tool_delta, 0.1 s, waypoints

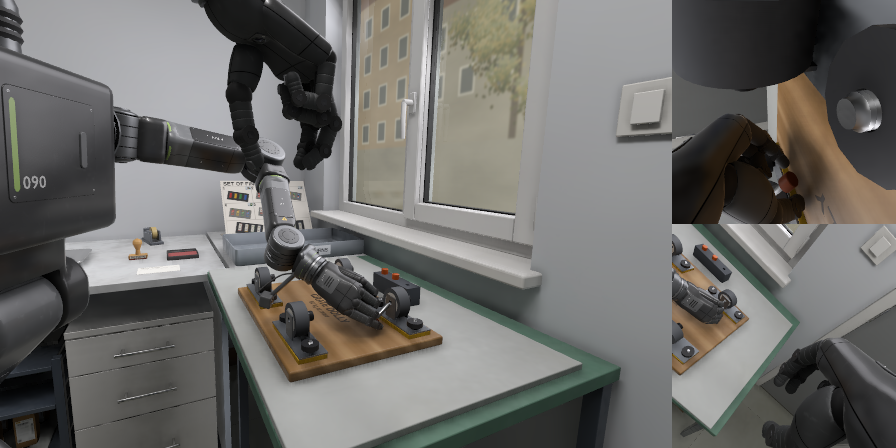R -52 -12 344, 0 100 0, 81 0 58, 37, tips 15 21 124, 24 72 125, 6 73 125, -10 40 66, -22 39 59. L 74 291 659, 71 62 33, -42 0 91, 18, tips 15 -24 125, 15 -70 125, 6 -44 75, -10 -40 66, -22 -39 60. Base. Camera 335, 0 15 99, 100 -2 0

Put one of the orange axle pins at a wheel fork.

R500500500500500501499t500500500i501499500m500499500r500500500l500500500 L500500500500500500499t500500500i500500500m500500500r500500500l500500500 B500500500
